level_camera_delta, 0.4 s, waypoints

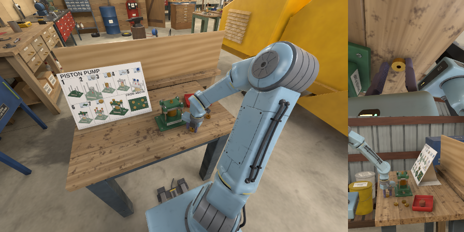R 113 557 477, 1 100 0, 83 0 -56, 38. Base. Camera 573, 0 69 73, 100 0 0

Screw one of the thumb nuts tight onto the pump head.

R500500500500501500480 B501500500
